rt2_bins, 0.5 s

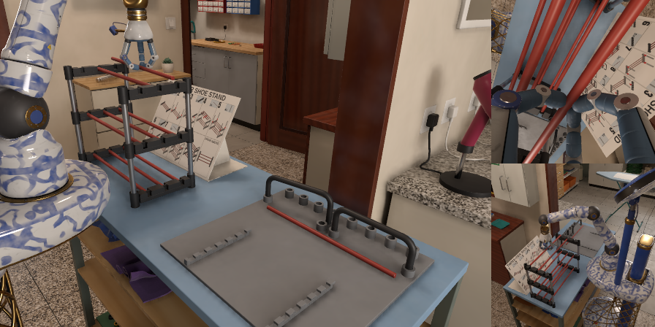R 475 259 1156, 2 1 -100, 100 1 2, 5, tips 0 -17 132, 5 4 132, -5 4 132. Base. Camera -97 -881 1366, 61 68 -40, 75 -66 2

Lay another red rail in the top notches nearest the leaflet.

0 128 127 119 131 127 128 250 128 128 128 128 128 128 128 128 128 128 128 128
